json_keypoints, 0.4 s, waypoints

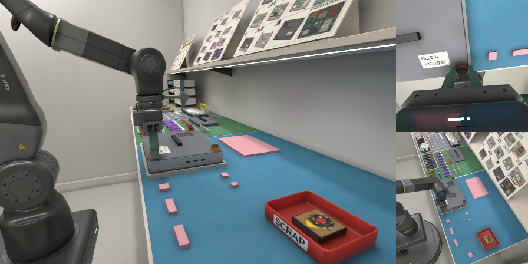R 362 -15 65, 0 0 -100, -4 -100 0, 31. Base. Camera 322 -582 256, 27 93 -24, 96 -29 -3
{"arm": {"points": [362.3, -15.7, 184.6, 362.8, 9.9, 64.7, 360.8, -40.6, 64.5]}, "base": [0.0, 0.0, 0.000]}

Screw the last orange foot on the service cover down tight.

{"arm": {"points": [362.8, -14.5, 184.8, 372.2, 2.1, 64.7, 352.4, -32.1, 64.9]}, "base": [-0.1, 0.0, 0.000]}
